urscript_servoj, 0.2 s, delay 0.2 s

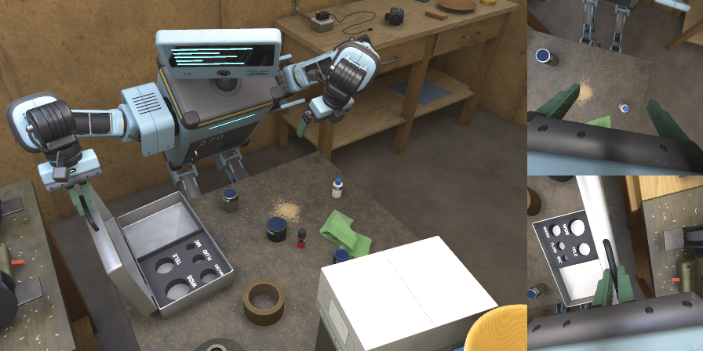R joints 14 114 50 84 110 -106 13, 471 -505 272, 17 0 -98, 1 -100 0, 10. L joints 163 23 -103 76 -36 115 -121, 464 133 263, -42 -1 -91, -1 100 -1, 110. Torso joints 256. Base. Camera 1248 -505 930, -66 39 -65, 51 86 0
servoj([0.2502, 1.9932, 0.8676, 1.4717, 1.9165, -1.8559, 0.2272]) # right
rq_move(233) # right
servoj([2.8472, 0.4004, -1.7911, 1.3191, -0.6278, 2.0031, -2.1035]) # left
rq_move(0) # left
set_torso([0.256])
set_base([0.000, 0.000, 0.0000])

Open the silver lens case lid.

servoj([0.2494, 1.9835, 0.8581, 1.4571, 1.8994, -1.8572, 0.2056]) # right
rq_move(240) # right
servoj([2.8472, 0.3992, -1.7911, 1.3182, -0.6275, 2.0032, -2.1032]) # left
set_base([0.000, 0.000, -0.0001])
